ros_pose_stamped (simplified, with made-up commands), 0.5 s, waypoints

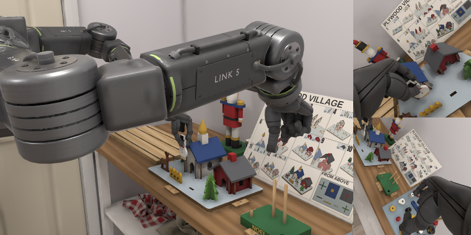R 501 -401 1047, 0 0 -100, 83 56 0, 24, tips 13 14 91, 14 65 91, 5 36 62, -9 34 55, -18 33 50. L 523 80 904, 7 0 -100, -98 -17 -7, 1, tips 12 -32 104, 20 -46 105, 5 -46 105, -9 -35 47, -18 -35 43. Base. Camera 114 -908 1280, 35 90 -27, 93 -38 -4
right_pose: {position: {x: 0.5009, y: -0.4014, z: 1.0468}, orientation: {x: -0.468, y: -0.883, z: 0.002, w: 0.001}}
right_gripper: {position: 0.0244}
right_thumb: {thumb_x: 0.0132, thumb_y: 0.0135, thumb_z: 0.0910}
right_index: {index_x: 0.0135, index_y: 0.0648, index_z: 0.0911}
right_middle: {middle_x: 0.0054, middle_y: 0.0363, middle_z: 0.0619}
right_ring: {ring_x: -0.0086, ring_y: 0.0335, ring_z: 0.0554}
right_little: {little_x: -0.0181, little_y: 0.0327, little_z: 0.0497}
left_pose: {position: {x: 0.5230, y: 0.0805, z: 0.9040}, orientation: {x: -0.764, y: 0.644, z: -0.027, w: 0.025}}
left_gripper: {position: 0.0013}
left_thumb: {thumb_x: 0.0124, thumb_y: -0.0319, thumb_z: 0.1042}
left_index: {index_x: 0.0199, index_y: -0.0456, index_z: 0.1051}
left_middle: {middle_x: 0.0049, middle_y: -0.0459, middle_z: 0.1049}
left_ring: {ring_x: -0.0088, ring_y: -0.0353, ring_z: 0.0470}
left_little: {little_x: -0.0183, little_y: -0.0351, little_z: 0.0426}
base: {forward: 0.0000, left: 0.0000, turn_left: 0.000}

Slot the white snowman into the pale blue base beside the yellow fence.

right_pose: {position: {x: 0.5007, y: -0.4008, z: 1.0467}, orientation: {x: -0.468, y: -0.884, z: 0.003, w: 0.001}}
right_gripper: {position: 0.0246}
right_thumb: {thumb_x: 0.0131, thumb_y: 0.0135, thumb_z: 0.0910}
right_index: {index_x: 0.0136, index_y: 0.0649, index_z: 0.0911}
right_middle: {middle_x: 0.0054, middle_y: 0.0365, middle_z: 0.0617}
right_ring: {ring_x: -0.0087, ring_y: 0.0335, ring_z: 0.0554}
right_little: {little_x: -0.0180, little_y: 0.0327, little_z: 0.0494}
left_pose: {position: {x: 0.5237, y: 0.0377, z: 0.8500}, orientation: {x: -0.764, y: 0.644, z: -0.031, w: 0.026}}
left_gripper: {position: 0.0000}
left_thumb: {thumb_x: 0.0142, thumb_y: -0.0457, thumb_z: 0.0989}
left_index: {index_x: 0.0180, index_y: -0.0391, index_z: 0.1031}
left_middle: {middle_x: 0.0044, middle_y: -0.0399, middle_z: 0.1020}
left_ring: {ring_x: -0.0085, ring_y: -0.0350, ring_z: 0.0472}
left_little: {little_x: -0.0179, little_y: -0.0351, little_z: 0.0424}
